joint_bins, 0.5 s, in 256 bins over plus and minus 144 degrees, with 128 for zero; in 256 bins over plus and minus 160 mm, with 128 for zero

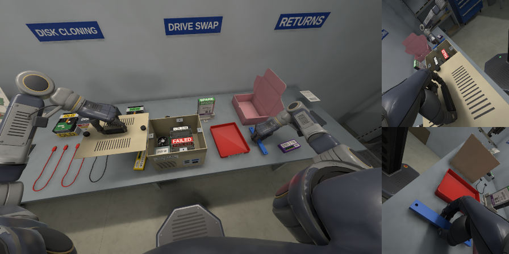R joints 67 66 -82 40 101 -94 -118, 429 -467 824, 0 0 -100, 1 100 0, 19, tips 16 29 124, 24 63 125, 6 63 125, -10 42 56, -22 42 51. L joints 55 70 -60 84 101 -102 -62, 458 236 1042, 0 0 -100, 3 100 0, 44, tips 15 -7 124, 15 -86 126, 6 -45 63, -10 -43 56, -22 -42 51. Torso joints 601. Base. Head -10 52. Camera 108 -13 1455, 60 -11 -79, -17 -98 0

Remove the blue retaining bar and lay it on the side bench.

127 127 128 126 128 129 127 53 126 111 133 130 137 130 129 138 132 128 128 128 128 128 128 128 128 128 128 128 128 128 75 128 128 128 128 128 128 128 128 128 128 128 128 128 128 128 128 128 128 128 128 128
